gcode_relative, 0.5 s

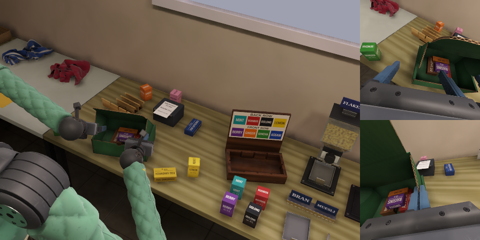R 757 -226 119, 96 12 -26, 12 -99 -2, 2. L 692 -8 158, 79 10 -60, 14 -99 2, 100. Base. Camera -295 -667 1143, 75 21 -63, 31 -95 5

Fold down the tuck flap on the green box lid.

T1 G91 G1 X0.0 Y0.0 Z0.0 A0.0 B0.0 C0.0 S3.1
T2 G91 G1 X-34.6 Y-34.0 Z82.5 A-0.6 B8.4 C-0.2 S100.2
